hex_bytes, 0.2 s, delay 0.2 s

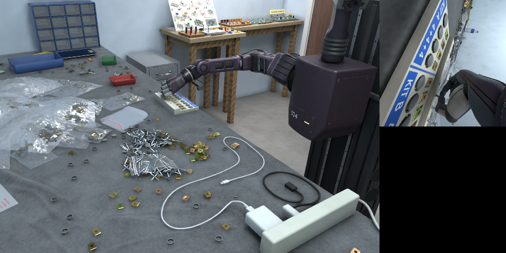R -115 477 1230, -81 53 25, -30 0 -95, 0, tips 15 32 90, 16 45 92, 5 38 54, -8 35 48, -18 35 44. Base. Camera 512, 0 45 89, 100 -1 0

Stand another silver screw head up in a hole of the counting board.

800800800800800800F508008008007FA80C8008007F883C8007DF81C7FD7ED82E800800800
